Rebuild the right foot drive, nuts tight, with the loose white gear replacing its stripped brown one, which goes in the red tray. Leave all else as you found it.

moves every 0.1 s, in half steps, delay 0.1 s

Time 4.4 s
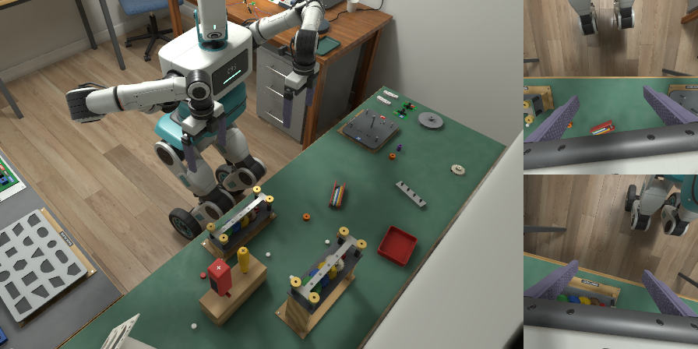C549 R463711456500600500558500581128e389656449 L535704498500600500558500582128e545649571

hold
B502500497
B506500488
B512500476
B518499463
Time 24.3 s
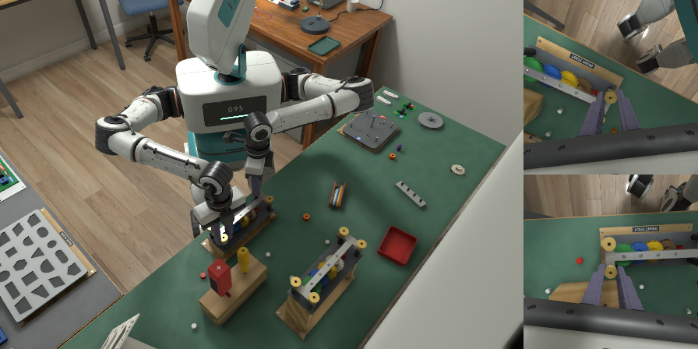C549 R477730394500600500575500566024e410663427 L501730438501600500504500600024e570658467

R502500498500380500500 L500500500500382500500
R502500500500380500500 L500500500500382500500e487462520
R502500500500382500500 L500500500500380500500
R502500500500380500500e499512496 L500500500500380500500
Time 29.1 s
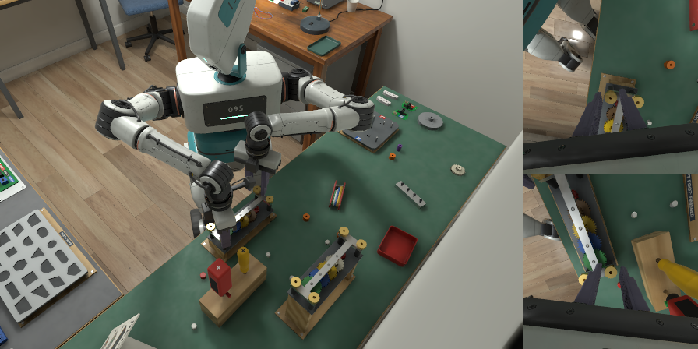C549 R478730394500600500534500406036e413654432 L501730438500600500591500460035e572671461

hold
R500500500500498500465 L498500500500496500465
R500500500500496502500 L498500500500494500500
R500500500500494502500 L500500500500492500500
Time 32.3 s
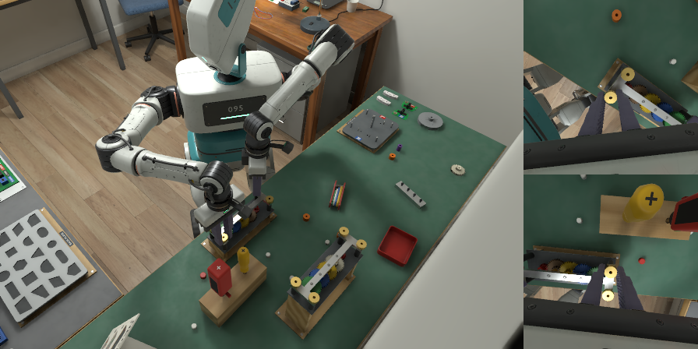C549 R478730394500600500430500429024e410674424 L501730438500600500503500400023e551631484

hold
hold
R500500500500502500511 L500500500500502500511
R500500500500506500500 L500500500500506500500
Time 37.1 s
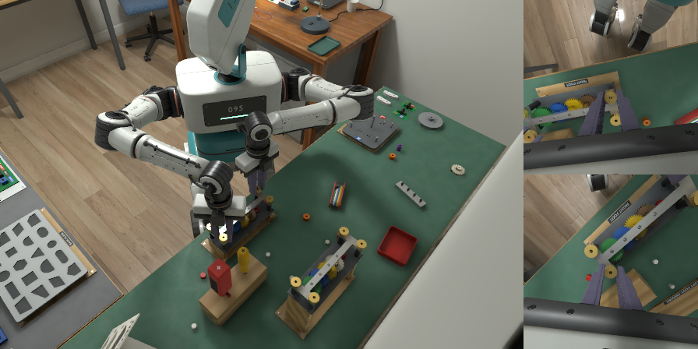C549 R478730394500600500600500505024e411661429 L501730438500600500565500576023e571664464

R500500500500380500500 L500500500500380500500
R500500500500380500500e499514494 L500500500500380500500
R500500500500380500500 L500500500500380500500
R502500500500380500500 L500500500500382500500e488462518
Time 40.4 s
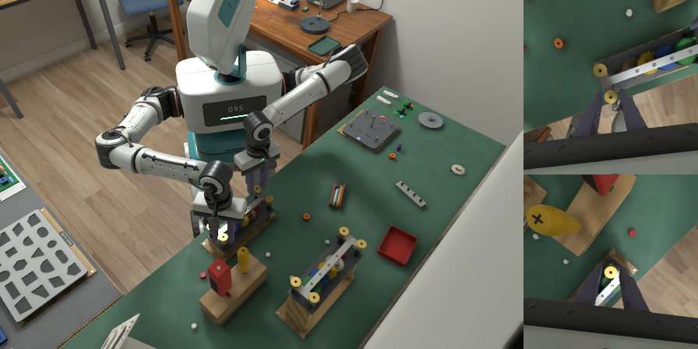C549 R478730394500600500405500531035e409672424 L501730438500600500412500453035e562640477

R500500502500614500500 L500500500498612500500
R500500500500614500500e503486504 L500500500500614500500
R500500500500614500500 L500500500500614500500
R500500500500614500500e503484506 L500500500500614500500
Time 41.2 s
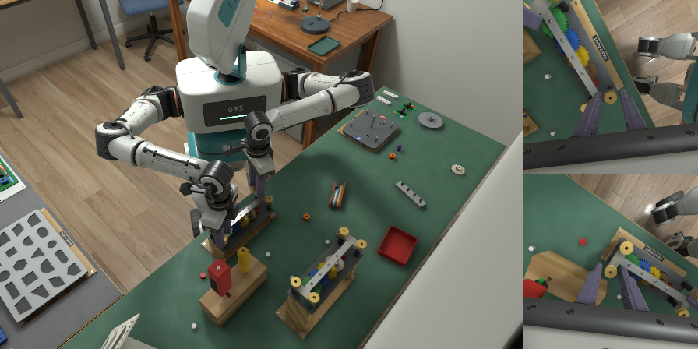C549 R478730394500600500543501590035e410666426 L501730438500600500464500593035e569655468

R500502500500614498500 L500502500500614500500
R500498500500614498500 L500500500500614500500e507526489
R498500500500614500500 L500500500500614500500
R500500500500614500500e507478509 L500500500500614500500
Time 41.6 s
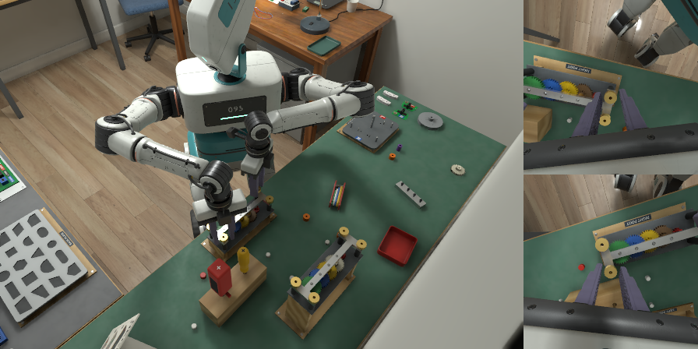C549 R478730394500600500597500526035e410663428 L501730438500600500548500588035e571662465

R502500500500612500500 L500500500500614500500
R500498500500612500500 L500500500500614500500
R500500500500614500500e505480509 L500502500500612500500e501520492
R500500500500614498500 L500502500500612498500
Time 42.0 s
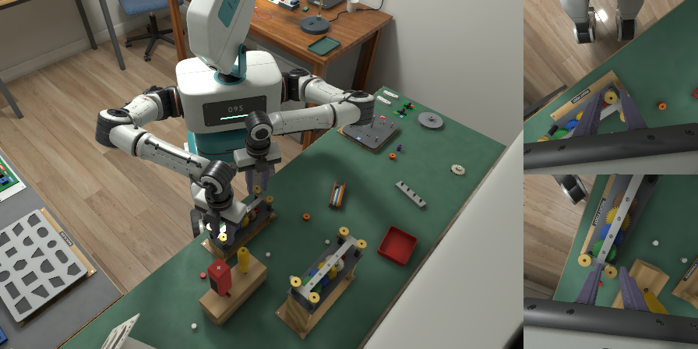C549 R478730394499600500583500445035e412659430 L501730438500600500598500522035e572668463

R500500500500614498500e508476513 L500500500498614498500
R500500500500614500500 L500500500500614500500
R500500500500614500500 L500500500500614500500
R500500500500606500500e510478513 L500500500500606500500e499516494
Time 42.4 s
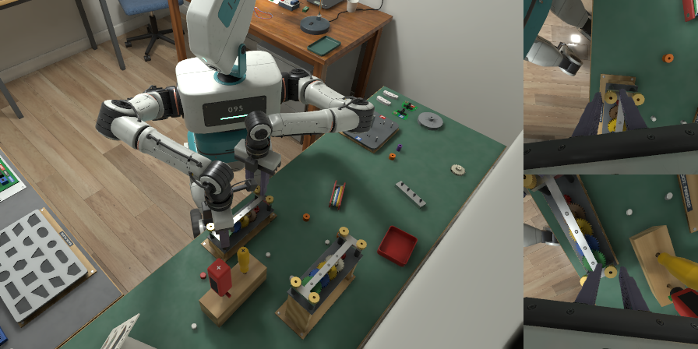C549 R478730394500600500513500401035e414654432 L501730438500600500581500441035e572673461

R500500500500566500500 L500500500500566500500
R502498500500524500500 L500500500500524500500
L500500500
hold
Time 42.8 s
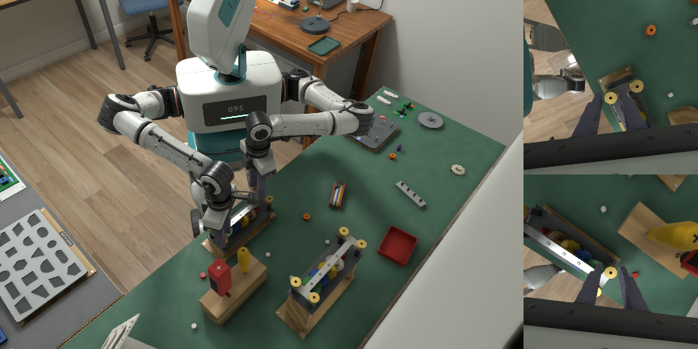C549 R478730394500600500472500404035e415651434 L501730438500600500551500414035e572675460

hold
hold
R498500500500496500465 L500500500500498500465
R498502500500494500500 L500500500500496500500
R500502500500494500500 L500500500500494500500
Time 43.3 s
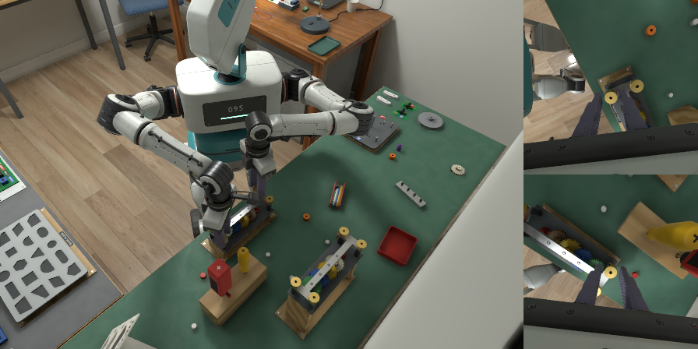C549 R478730394500600500474500403035e415651434 L501730438500600500552500414035e572675460

R500500500500490500500 L500500500500488500500
R500498500500474500500 L500500500500474500500
R500498500500454500500 L500500500500454500500
R500498500500424500500 L500500500500424500500
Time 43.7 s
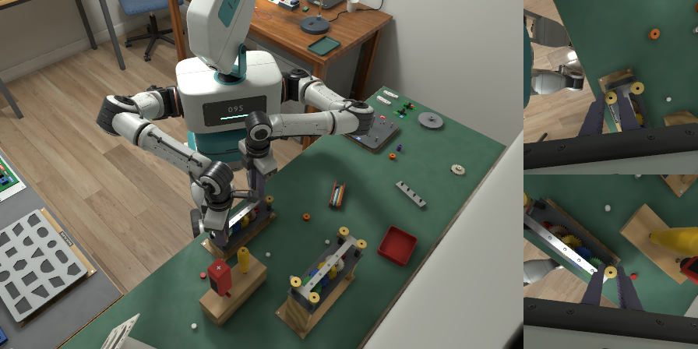C549 R478730394500600500484500401024e415652433 L501730438500600500561500421023e572675460

R500498500500400500500e491516491 L500500500500400500500
R500498500500388500500 L500500500500388500500e499474508
R500498500500386500500 L500500500500386500500
R500498500500386500500 L500500500500386500500
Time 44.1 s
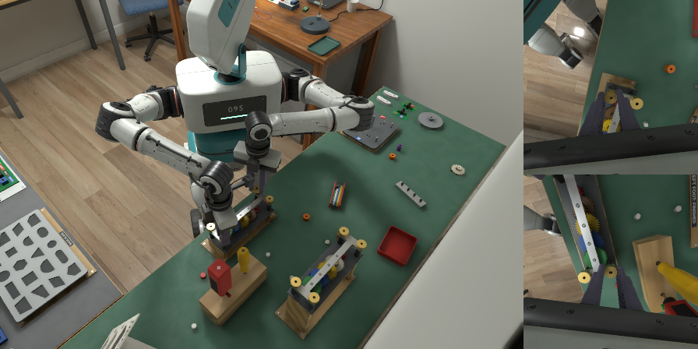C549 R478730394500600500550500414024e413655431 L501730438500600500597500477023e572671462

R500498500500386500500e493518493 L500500500500386500500e499474510
R500498500500386500500 L500500500500386500500
R500498500500386500500e495516493 L500500500500386500500
R500498500500386500500 L500500500500386500500
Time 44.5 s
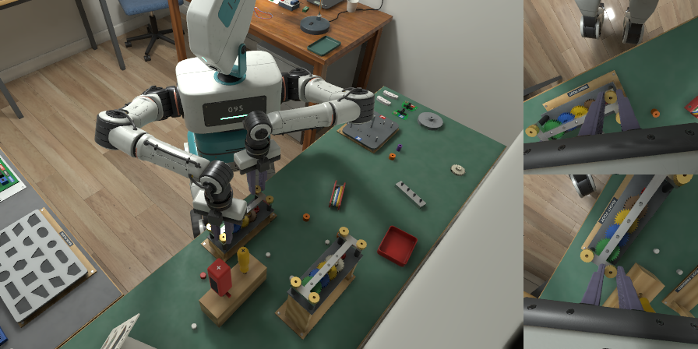C549 R478730394500600499598500481024e411660429 L501730438500600500581500558023e572665464

R500498500500386500500 L500500500500386500500e496470513
R500498500500386500500e499514494 L500500500500386500500
R500498500500386500500 L500500500500386500500
R500498500500386500500 L500500500500386500500
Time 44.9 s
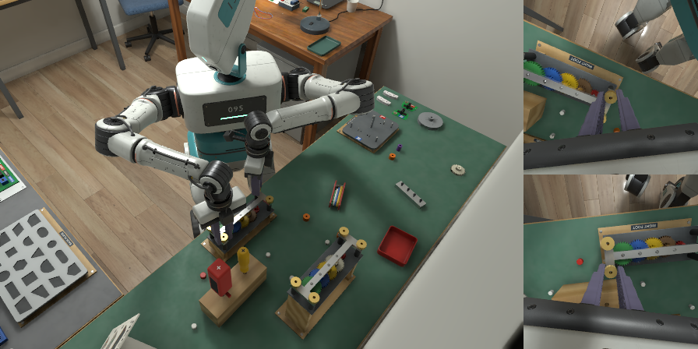C549 R478730394500600500579500562024e410664427 L501730438500600500510500600023e570659466

R500498500500386500500e499512494 L500500500500386500500e492466515
R500498500500386502500 L500500500500386500500
R500498500500386500500 L500500500500386500500
R500498500500386500500e499512496 L500500500500386500500e487466520
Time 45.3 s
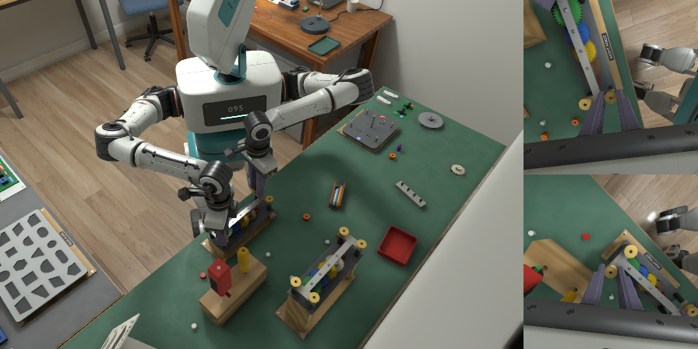C549 R478730394500600500505500600024e410667426 L501730438500600500431500572023e568653469

R500498500500386500500 L500500500500388500500
R500498500500386500500e500508498 L500500502500388500500
R500500500500386500500 L500500500500386500500
R500500500500386500500 L500500500500386500500e475462524
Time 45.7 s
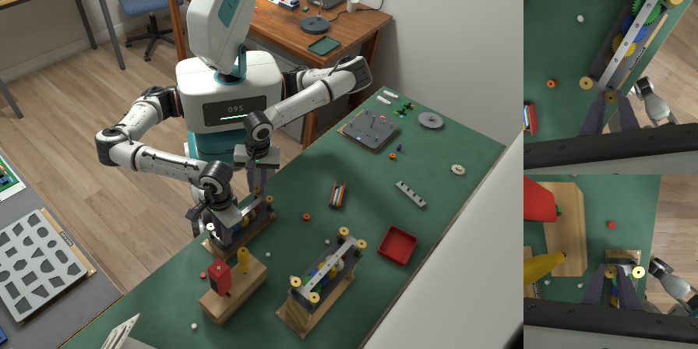C549 R478730394500600500428500569024e410670425 L501730438500600500400500496023e565645473

R500502500500386500500 L500500500500386500500
R500500500500386500500e500508498 L500500502500386500500
R500498500500386500500 L500498500500386500500
R500496500500388500500 L500498500500388500500
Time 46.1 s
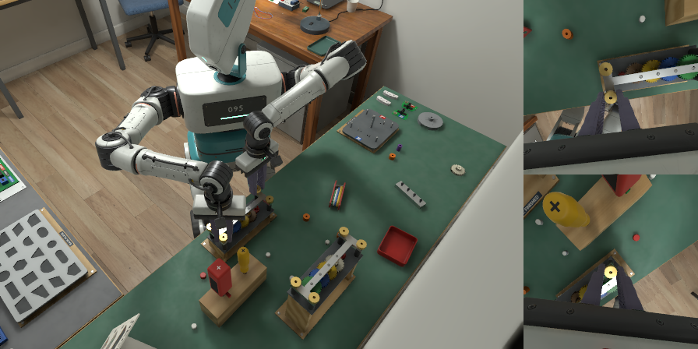C549 R478730394500600500400500491024e410673424 L501730438500600500438500422023e560638479

R500498500500394500500e500506498 L500496500500396500500
R500496500500434500500 L500494500500434500500
R500492500500476500500 L500494500500476500500
R500492500 L500492500
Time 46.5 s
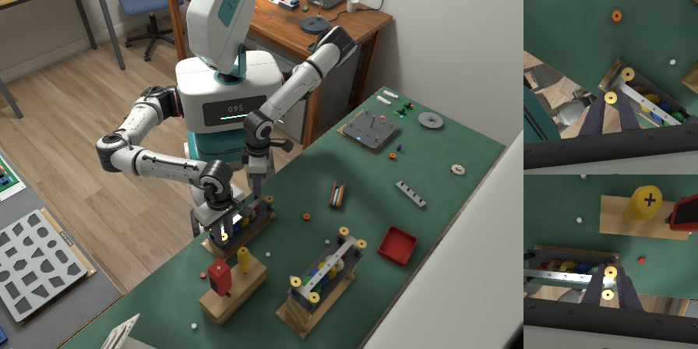C549 R478729394500600500430500429024e410674424 L501729438500600500503500400023e553631484

R500492500 L500492500
R500494500 L500494500
hold
hold
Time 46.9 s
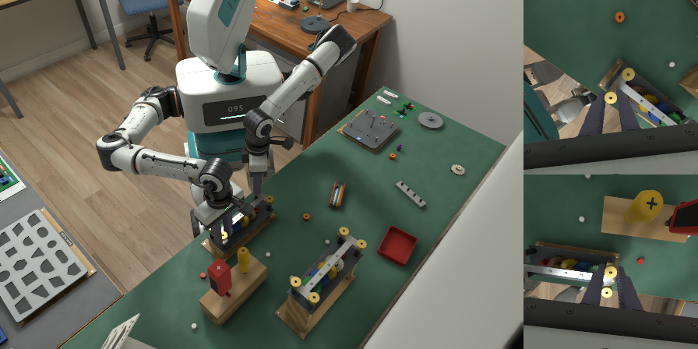C549 R478727394500600500431500428024e410673424 L501728438500600500505500400023e553631484

R498486498500538500500 L502486502500542500500
R489472493500578500500 L511472507500584500500
R469474482500596500500e483482508 L531474520500604500500
R445486469500600500500e467484510 L553488535500608500500
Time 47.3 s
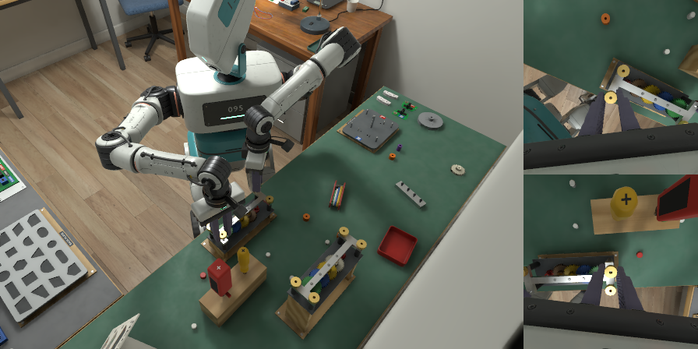C549 R477724393500600500414500450024e410672424 L502724439500600500474500403023e558633483

R425500456500602500500e455496510 L569508545500608500500e590532524
R414510449500602500500e453504508 L577530550500610498500
R410520448500602500500e453510508 L573550547500610498500
R410526446498602502500e457512510 L564564542502610498500
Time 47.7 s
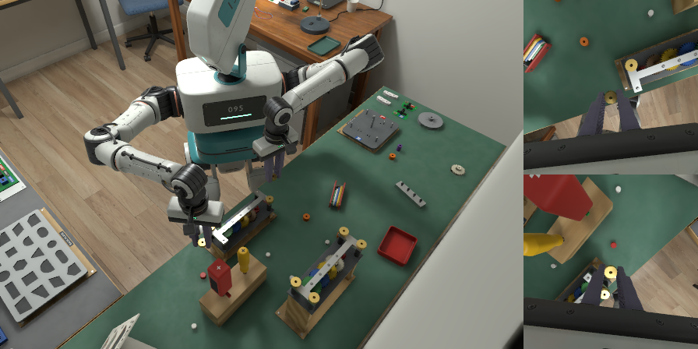C549 R462724384500600500403500523024e401671426 L516726448500600499412499453023e577640488

R410530446498602502500e463512509 L553570533502610498500
R412530447500602500500e469516506 L540568527500608500500
R412530447500602500500e476514505 L524564517500604500500
R412532447500600502500e484512504 L511560509500592500500
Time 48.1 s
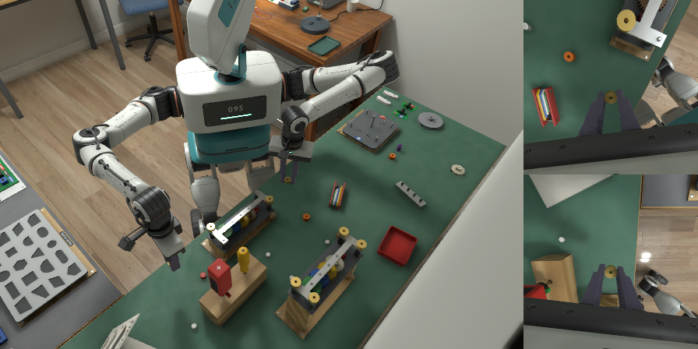C549 R442730373500600500447500585024e393674428 L528740456500600500405500532023e592654490

R412532447498600502500 L504552503500556500500
R415530451498602500500 L502542500500520500500
R425532456498602500500 L500530500
R436540462500600500500 L498520500
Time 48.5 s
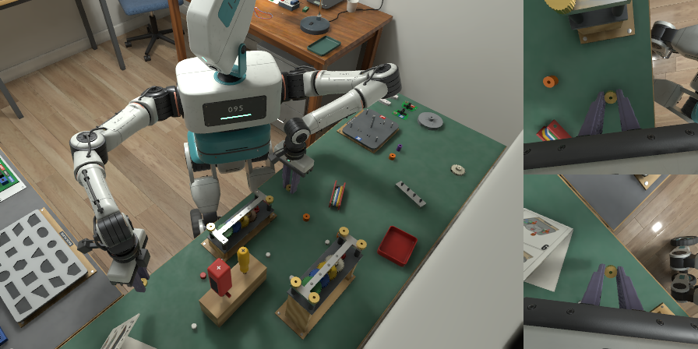C549 R424737361500600500520500598024e390677428 L529752457500600500429500570023e594661487

R460548475500596502500e506518497
R480554487498586502500e500514498 L500502500
R493550495498552502500
R498542498500518500500
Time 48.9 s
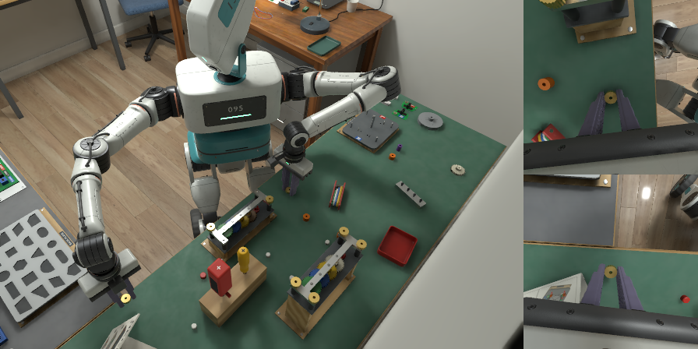C549 R414747355500600500579500561024e391682427 L529754457500600500429500570023e594663486

R500530500
R500520500
R500510500
hold
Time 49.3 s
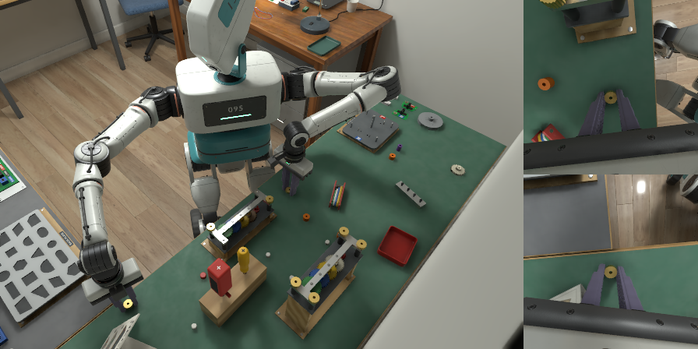C549 R414754355500600500584500554024e390685427 L529754457500600500429500570023e594663486

hold
R500498500500502500500
hold
hold
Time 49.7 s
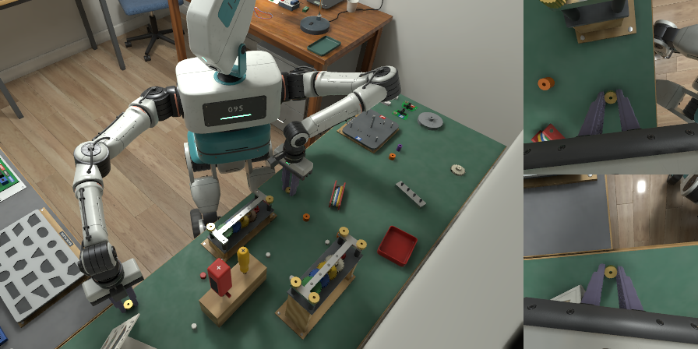C549 R414755355500600500584500554024e390685427 L529754457500600500429500570023e594663486

R500500500500500500515 L500502500500500500515
hold
hold
hold
hold
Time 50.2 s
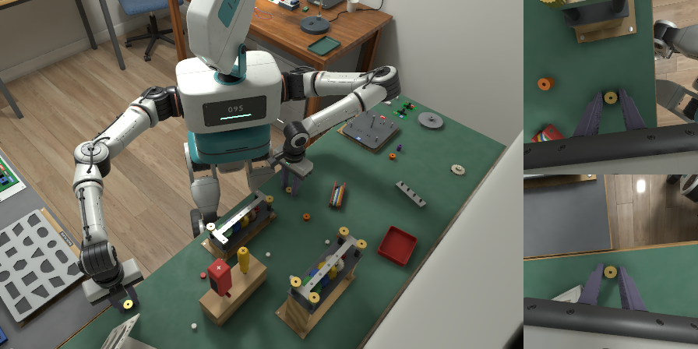C549 R414754355500600500585500553038e390685427 L529755457500600500428500570038e594663486

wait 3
R500498500 L500496500
R500486500 L500484500
R502468500500502500500 L500468500500506500500
R504446503500518500500 L500454498500532500500
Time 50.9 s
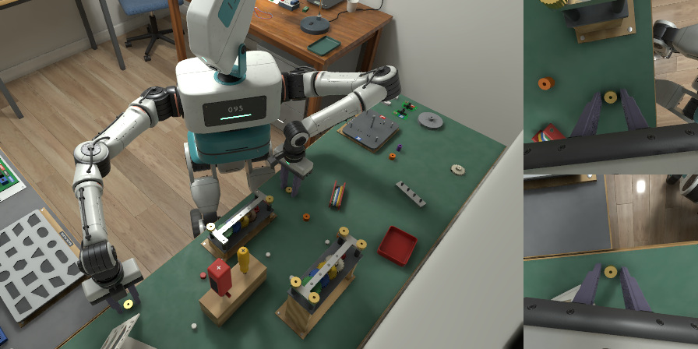C549 R413753355500600500585500553039e390685427 L529753457500600500429500570038e594662486

R512434511500540500500 L497444494500564500500e500486512
R534436530500556500500 L492438487500590500500e495486505
R555444549500564500500 L485436478500606498500e491490491
R569456561500568500500 L480438468500614498500e483496476
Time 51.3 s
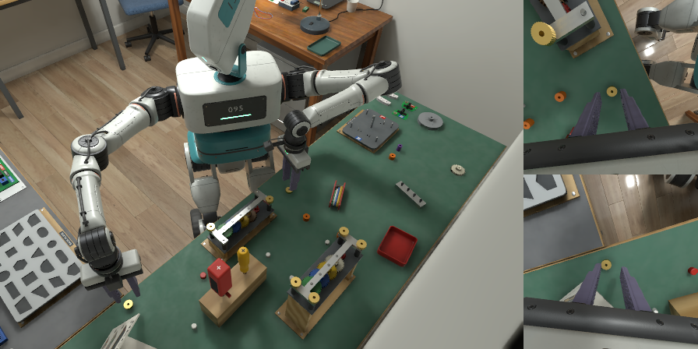C549 R417741358500600500595500530039e390679428 L528742455500600500464500593038e594659488

R576466567502570498500 L474440459500616500500e475500467
R578470568502570498500e497470510 L470446454500616500500e469502462
R578468568502570500500e505468509 L465452450500616500500e464504456
R578468568502570500500e511470505 L465464448500616500500e462508455
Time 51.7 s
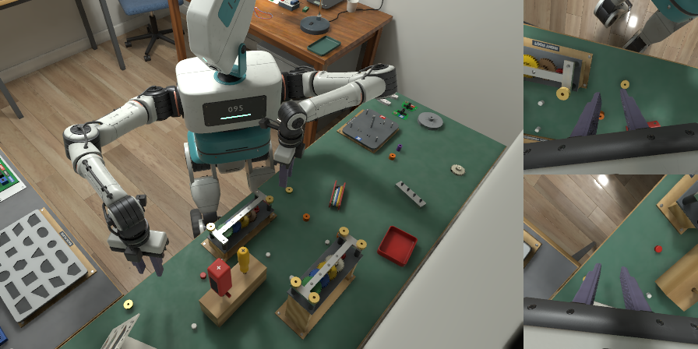C549 R433732372500600499598500479039e386672431 L523728447500600500547500588038e589659482

R578470568502570498500e517472504 L467474448500616500500e461512453
R580472568502570498500e521470503 L467486450498616500500e462518455
R578474566500572498500e529468502 L470496454498614500500e464522458
R573480563500572500500e531470502 L475508461498614500500e471528464
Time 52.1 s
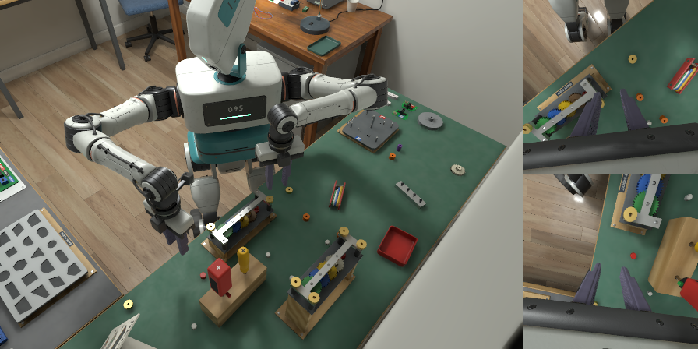C549 R450725387500600499574500433039e390665432 L515722436500600501598500521038e581662472

R566488558502570498500e531474502 L480520468498612500500e478532469
R557498551502570498500e528478500 L487528482498598500500e489530479
R546512542502568498500e524482501 L495532493498576500500
R530526524500558498500 L500530498498542500500
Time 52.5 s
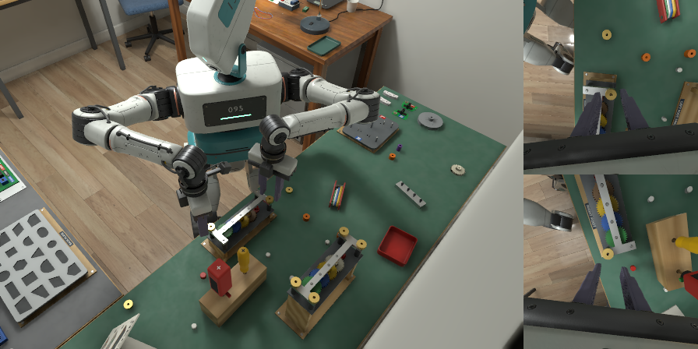C549 R464723400499600499530500405039e397659433 L511726429500600501583500444038e576668465

R513536510500546500500 L500524500500514500500
R503534504502526500500 L500514500
R500526500 L500504500
hold
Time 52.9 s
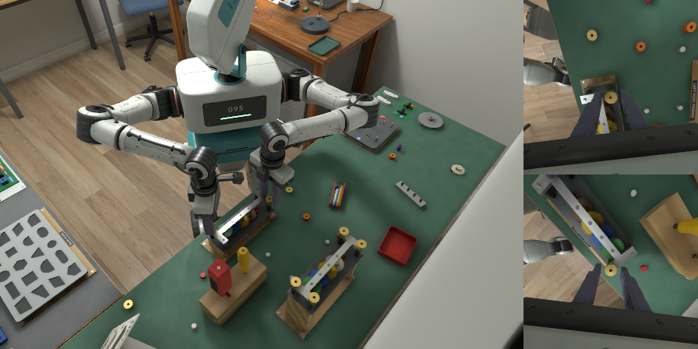C549 R468729403499600500497500400039e399659432 L511731429500600500571500429038e577672464

R500504500
hold
hold
R500500500500498500462 L500500500500498500462
R500500500500496500500 L500500500500496500500
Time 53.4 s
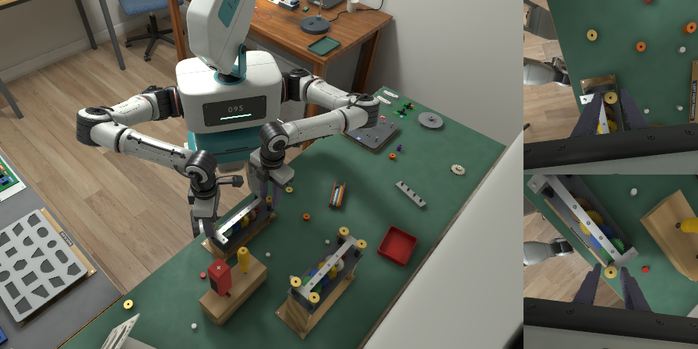C549 R468731403500600500497500400039e399659432 L511731429500600500571500429038e577672464

R500500500500494500500 L500500500500494500500
R500500500500490500500 L500500500500488500500
R500500500500474500500 L500500500500474500500
R500500500500452500500 L500500500500454500500
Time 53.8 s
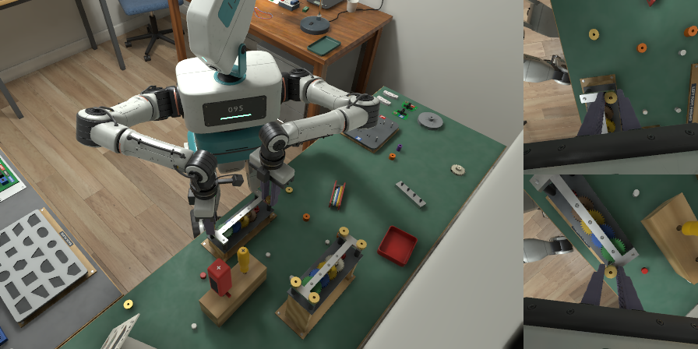C549 R468731403500600500501500400024e399660432 L511731429500600500574500433024e577671464

R500500500500424500500 L500500500500424500500
R500500500500400500500e495514495 L500500500500400500500e499478506
R500500500500390500500 L500500500500390500500
R500500500500388500500 L500500500500390500500
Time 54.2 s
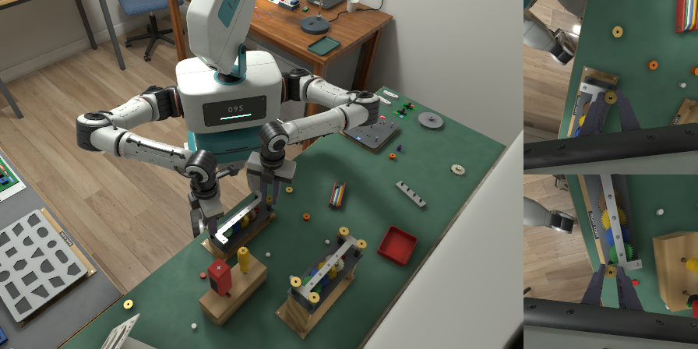C549 R468731403500600500552500415023e398663430 L511731429500600500598500480024e576669465

R500500500500386500500e497516494 L500500500500390500500
R500500500500386500500 L500500500500388500500e493474509
R500500500500388500500 L500500500500388500500
R500500500500388500500 L500500500500388500500
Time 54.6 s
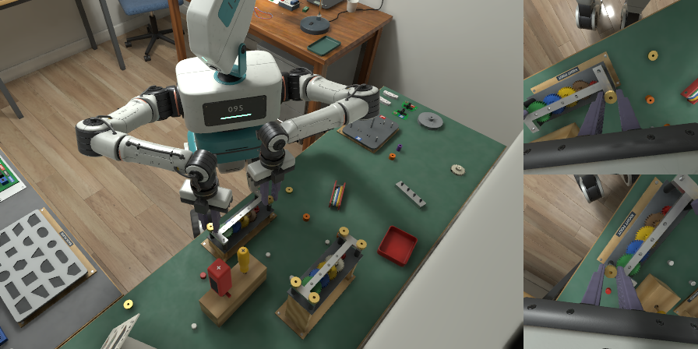C549 R468731403500600500598500482023e397666429 L511731429500600500581500559024e576664467

R500500500500388500500e499512496 L500500500500388500500e493474509
R500500500500386500500 L500500500500388500500
R500500500500386500500 L500500500500388500500
R500500500500388500500e501512496 L500500500500388500500e491472511
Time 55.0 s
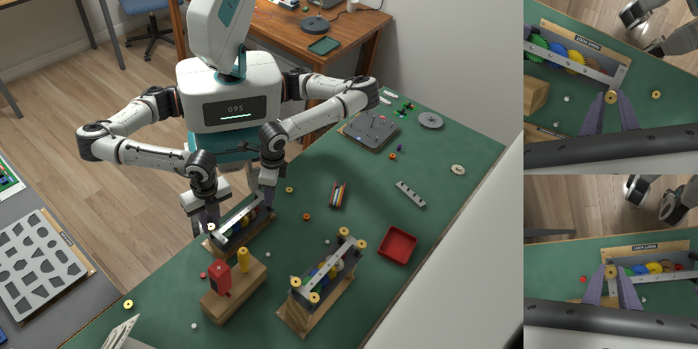C549 R468731403500600500579500562023e397670428 L511731429500600500510500599024e574659469

R502500500500388500500 L500500500500388500500
R502498500500386500500 L500500500500390500500
R500500500500386500500e503510496 L500500500500390500500e486470516
R500500500500388500500 L500500500500388502500
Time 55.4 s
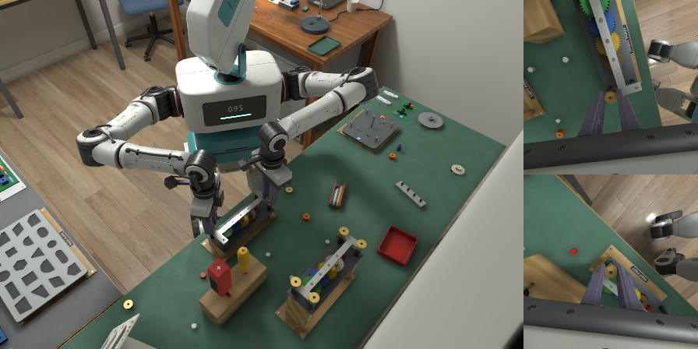C549 R468731403500600500506500600023e397673427 L511731429500600500433500574024e572653471

R500500500500388500500 L500500500500388500500
R502500500500386500500e503512496 L500500502500388500500
R502498500500386500500 L500500502500388500500
R500498500500388500500 L500500502500390500500e474464518
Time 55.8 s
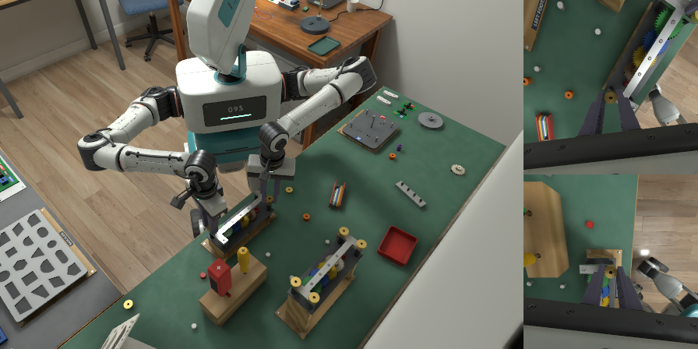C549 R468731403500600500429500570023e397676426 L511731429500600500400500500024e568647474

R500500500500388500500 L500500502500390500500
R500500500500386500500e504506497 L500500500500388500500
R500500500500386500500 L500500502500388500500
R500500500500388500500 L500500500500388500500
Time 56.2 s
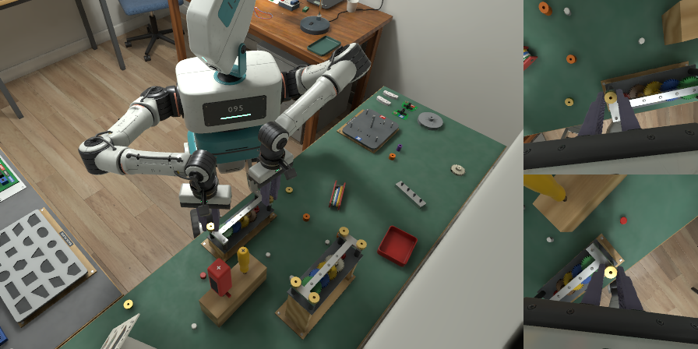C549 R468731403500600500400500494023e398678425 L511731429500600500433500426024e563639478

R500498500500388500500e502506498 L500500500500388500500e474478514
R500498500500394500500 L500500500500396500500
R500500500500434500500 L500500500500436500500
R500500500500476500500 L500500500500478500500
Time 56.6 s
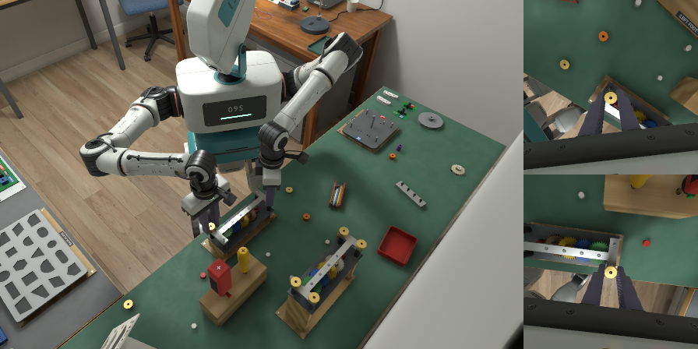C549 R468731403500600500437500422023e398680425 L511731429500600500509500400024e556634481

hold
L500500500500500500500
R500500500500502500512 L500500500500500500511
L500500500500502500500
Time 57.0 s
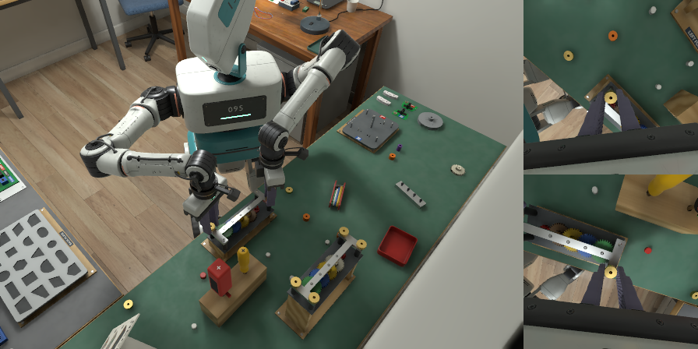C549 R468731403500600500445500416023e398680425 L511731429500600500519500402024e555634482

R500500500500504500500 L500500500500506500500
R500500500500508500500 L500500500500508500500
R500500500500512500500 L500500500500510500500
R500500500500526500500 L500500500500526500500
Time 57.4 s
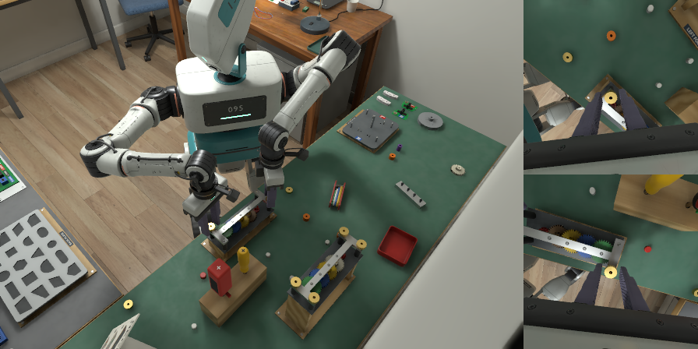C549 R468731403500600500442500419035e398680425 L511731429500600500514500401035e556634482

R500500500500546500500 L500500500500548500500
R500500500500578500500e500490502 L500500500500578500500
R500500500500604500500 L500500500500604500500
R500500500500616500500e497484504 L500500500500616500500
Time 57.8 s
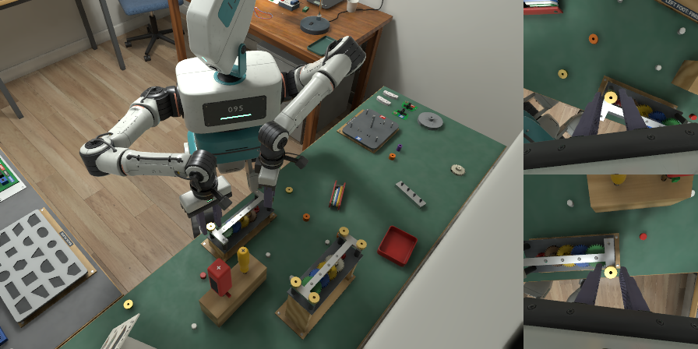C549 R468731403500600500412500452035e398680425 L511730429500600500469500405035e560637480

R500500500500620500500 L500500500500618500500
R500500500500620500500 L500500500500620500500
R500500500500620500500 L500502500500620500500
R500500500500620500500e501484504 L500502500500618500500
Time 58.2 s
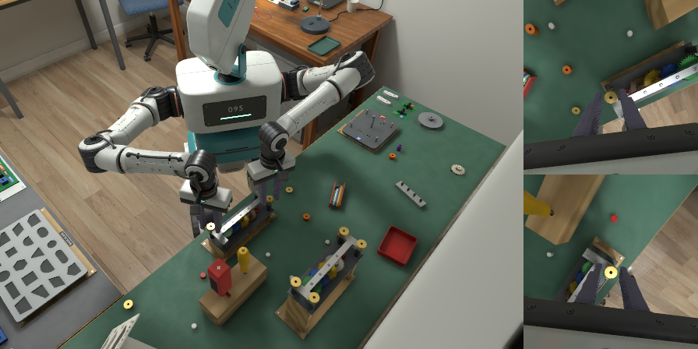C549 R468731403500600500408500538035e397677426 L511730429500600500407500464035e567645475

R500500500500620500500 L500500500500618500500
R500498500500620500500 L500500500498620500500e517528488
R500500500500620500500 L500500500500620500500
R500500500500620500500e501484504 L500500500500620500500
